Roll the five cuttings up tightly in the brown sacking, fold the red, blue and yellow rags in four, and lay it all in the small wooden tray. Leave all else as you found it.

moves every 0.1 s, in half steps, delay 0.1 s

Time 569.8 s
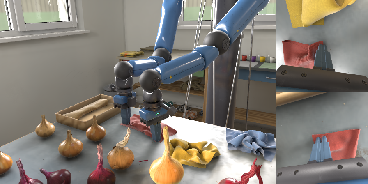C518 R484611485500600499559501581002e528553551 L514611447508599506416510447000e574528481

L510504501500488500500
L514504500499488498500
L514504500499486498500
L514504500502486499500
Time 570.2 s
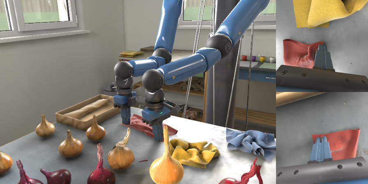C518 R484611485500600499559501581002e528553551 L516611447508600506421510439000e577531482

L514504500502488499500
L513504499500488500500
L512504500499486498500
L513504501499486498500
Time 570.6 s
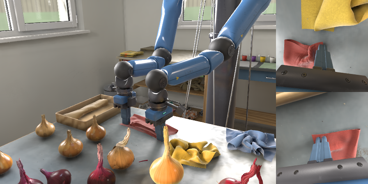C518 R484611485500600499559501581002e528553551 L518611447507600507428510432000e580535483

L514504503502488499500
L514504503502488499500
L513504501499488498500
L514504503499486498500
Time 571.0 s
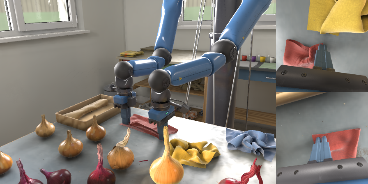C518 R484611485500600499559501581002e528553551 L520611448506600508435510425000e583537484

L514504503501488497500
L508504502502492499500
hold
L504504500499500498500
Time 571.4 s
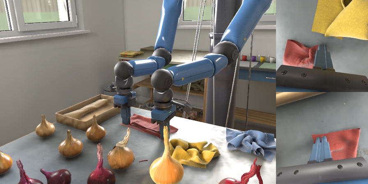C518 R484611485500600499559501581002e528553551 L522611448506599509440510421000e585539485

hold
hold
R498504501502500499510 L502502499
R496502498502500499509 L502502499500500500500
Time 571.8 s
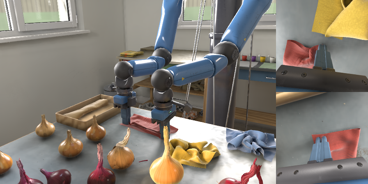C518 R484611485500600499559501581002e528553551 L522611448506600508440510421000e585539485

R495500496 L502500499498500501500
R498498497500500500510 L501496502
R499496498 L501494502
R498496497500500500506 L500492500498500501500
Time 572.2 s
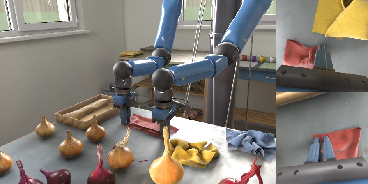C518 R483611484500600500559500581011e527552550 L522611448505600507440509421000e586540486

R498494497 L500488500497500502500
R498494497501500502507 L500486500497500502500
R499494498 L502486499497500502500
R500492500500502500500 L502482499497500502507
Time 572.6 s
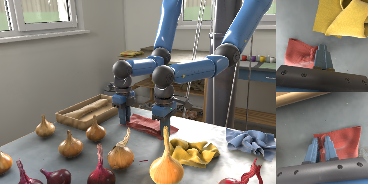C518 R482610483500600500559500581018e527552549 L522608448504600505440507420000e587541487

R500486500500508500500 L504476500497500502500
R502480499500516500503 L504472500497500502508
R503472498500520500500 L509468499497500502500
R506466498500520500500 L511466498495500503504
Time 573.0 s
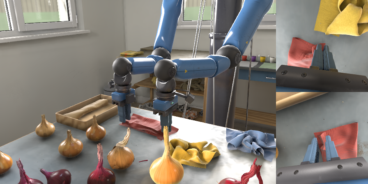C518 R483606483500600500566500576021e527552549 L523603448502600503440503420006e589543488

R506470498500518500500 L512470497
R506478498500518500500 L512474497497500502500
R506486498500520500500 L509482496
R506494498500520500503 L509492499498500501500
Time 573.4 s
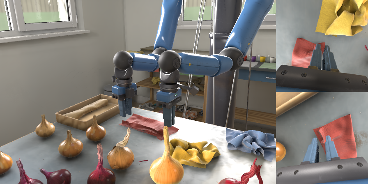C518 R484600483500600500576500565021e527552549 L525596447500600499440500420010e592546490

R504498500500520500500 L506494498
R504498500500520500504 L508494497498500501503
R506498498500518500500 L508492497
R506496498500518500500 L509494499498500501504
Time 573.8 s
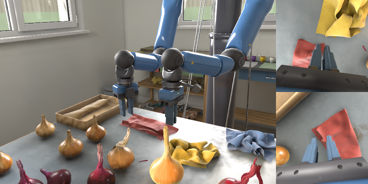C518 R485600482500600500585500552025e528552549 L527595447499600498440498420010e594547490

R506496498499520498500 L509494499
R506498498499520498500 L511494498498500501500
R508498497500518500500 L509494496
R508498497500518500503 L508496497498500501500
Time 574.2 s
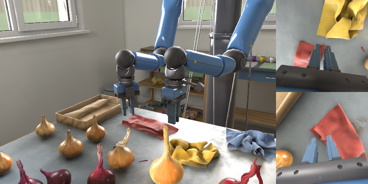C518 R486599482500600500592500539025e528552549 L529594446498600497440497420014e596548491

L506498498
L503498501
hold
hold
hold
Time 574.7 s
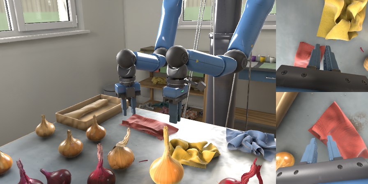C518 R487599482500600500594500533028e529552549 L530593446498600497440496420014e597548491

hold
R506498498500510500500 L504498500498500501503
R509498499500518500500 L509496499
R511498498500520500500 L512494497
R511498498500520500503 L512494497499500503504
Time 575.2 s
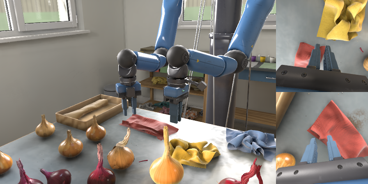C518 R488599481500600500596500527028e529552549 L531593446498600496440495420014e598549492

R511498498500518500500 L512494497
R511498498500518500500 L512496497498500501500
R512498497502520499500 L512496497
R512498497502520499500 L512496497498500501500
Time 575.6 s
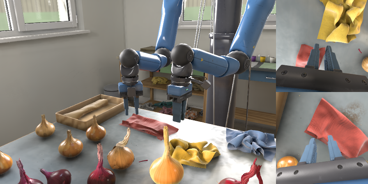C518 R490598481500600499599500512031e530552549 L534591445496600495440494420018e600550492

R512498497500520500500 L512494497498500501503
R512498497500518500500 L515496497498500501500
R514498496500518500503 L515496497498500501500
R514498496500520500500 L514496496498500501500
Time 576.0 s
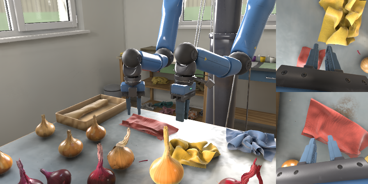C518 R493598480500600500600500497031e531553549 L537591444495600494440492421021e602551493

R515500497500520500500 L514496496498500501500
R515500497500520500500 L515496497498500501500
R515498497500518500500 L517498496498500501503
R516498495500518500500 L517498496498500501500
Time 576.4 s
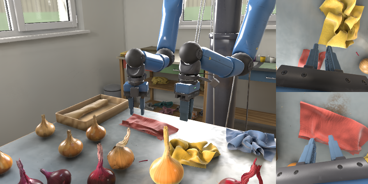C518 R496598479500600500598500481034e532553549 L540590444494600493440491421021e605553494

R516498495500520500500 L517498496498500501500
R517498496500520500503 L517496496498500501504
R517500496500518500500 L517498496498500501500
R517500496500518500504 L517498496
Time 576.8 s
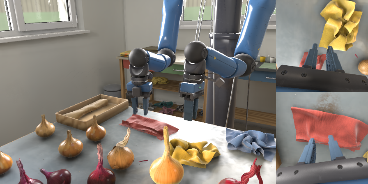C518 R500598478500600500594500467034e533553549 L543589443493599491440489421025e608554495

R518498495500520500500 L517498496498500501500
R518498495500520500500 L517498496498500501500
R517500496500520500500 L518498495498500501500
R518500495500518500500 L518500495498500501503
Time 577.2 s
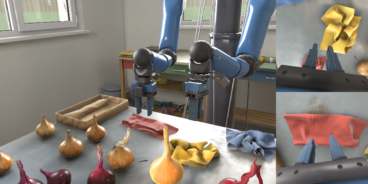C518 R504598477500600500588500453038e535553549 L547589442492599490440488421025e610555496

R518500495500518500500 L518500495
R517500496500518500503 L518498495498500501500
R511500498499512498500
hold
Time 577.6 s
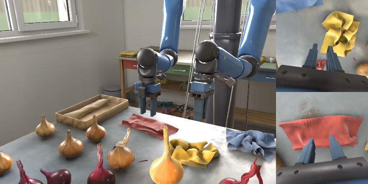C518 R508598476499600500581501441038e536554549 L551589441492599489440486421027e613556497

R500498500500500500500 L500500500
hold
hold
hold
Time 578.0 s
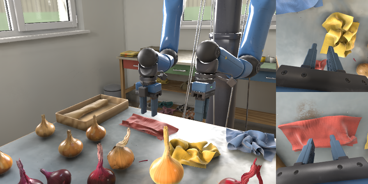C518 R508598476500600500580500440041e536554550 L552589441492599489440486421028e614556498

R500514500500502500500
R498526501500504500500
R497528499500504500500
R497526499500504500500
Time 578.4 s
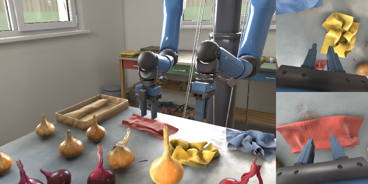C518 R508601476500600500579500438041e536554550 L552589441492599489440486421028e614556498

R497524499500504500500
R498522501500504500500
R499518498500504500500
R500518500500504500500
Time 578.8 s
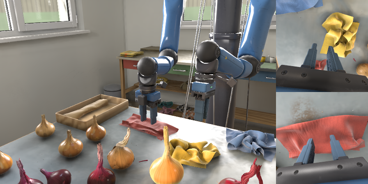C518 R507607476500600500577500436041e536554550 L552589441492599489440486421028e613556498

R500514500
R501514502500502500500
R500512500
R500510500
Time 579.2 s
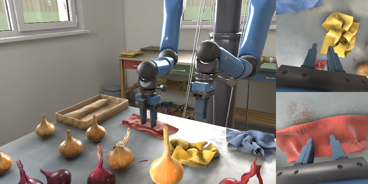C518 R507611476500600500575500434041e536554550 L552589441492599489440486421028e613556498

R500508500
R500506500500500500497
hold
hold
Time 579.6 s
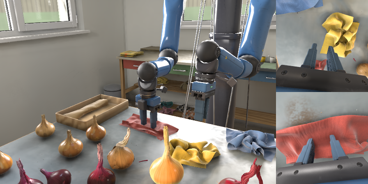C518 R507611476500600500575500434041e536554550 L552589441491599489440486421028e613556498

R500504500500500500504
hold
R500504500500500500495
hold
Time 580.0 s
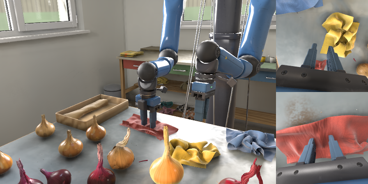C518 R507611476500600500575500434030e536554550 L552589441491599489440486421028e613556498

R499504503500500500494
hold
R500504500500500500495
hold
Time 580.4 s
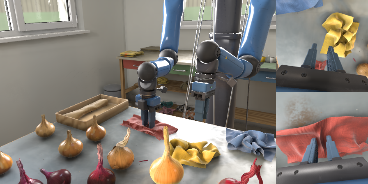C518 R507611476500600500575500434020e536554550 L552589441491599489440486421028e614556498

R500504500500500500494
hold
R500502500502500499496
hold
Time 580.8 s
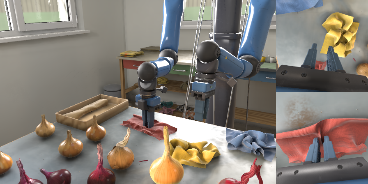C518 R507611476500600500575500434011e536554550 L552589441491599489440486421028e613556498

R500502500500498500497
hold
R501502502500500500504
hold
